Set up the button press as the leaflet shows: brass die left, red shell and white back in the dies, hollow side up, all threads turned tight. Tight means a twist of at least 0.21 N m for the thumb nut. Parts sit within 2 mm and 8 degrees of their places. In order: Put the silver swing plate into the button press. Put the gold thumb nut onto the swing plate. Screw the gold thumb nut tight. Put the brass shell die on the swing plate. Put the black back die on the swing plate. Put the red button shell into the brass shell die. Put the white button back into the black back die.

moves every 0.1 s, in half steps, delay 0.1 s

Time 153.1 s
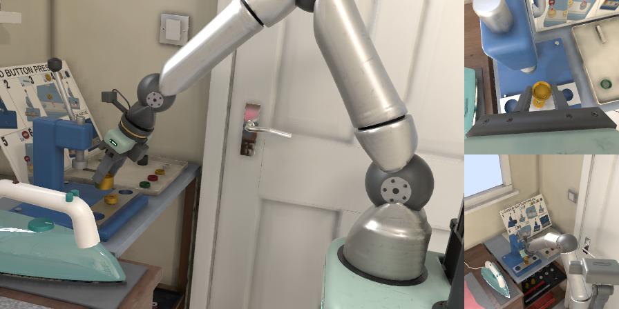C516 R440590490453587517535500594039e535481467

R504500431
R504504447
R502508458
R502510471
R502510481
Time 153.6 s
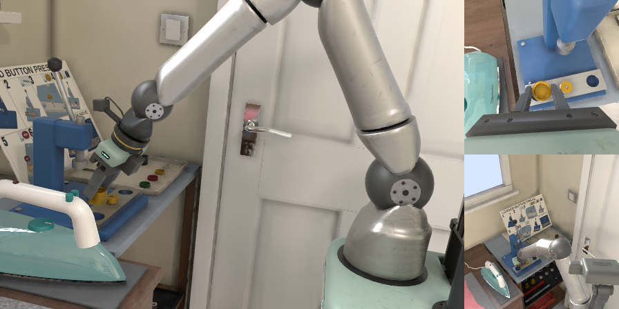C516 R441591473453587517535500594039e535480455

R500508490
R500508497
R500504500
R500500500
hold
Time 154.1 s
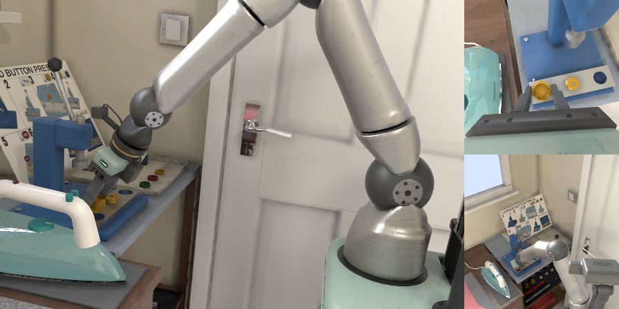C516 R441594470453587517535500594039e533480453

hold
hold
R500508500
R500520500
R498524499
R500522500
